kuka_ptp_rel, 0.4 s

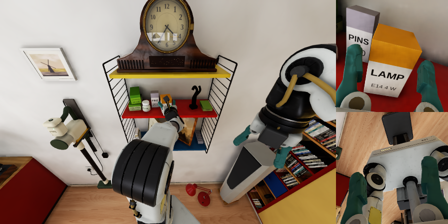R joints 46 18 113 71 161 -115 -120, 278 22 1675, 0 0 -100, 0 -100 0, 72. L joints 39 -11 12 134 45 -41 145, 404 457 1573, 56 83 0, 83 -56 0, 72. Torso joints 995. Camera 4 62 1914, 58 56 -59, 69 -72 0

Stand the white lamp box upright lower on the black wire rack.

R: PTP_REL {A1 0.09, A2 0.04, A3 0.14, A4 0.04, A5 -0.02, A6 -0.01, A7 0.04}
L: PTP_REL {A1 0.39, A2 2.41, A3 -0.64, A4 -2.24, A5 -1.51, A6 0.22, A7 0.67}
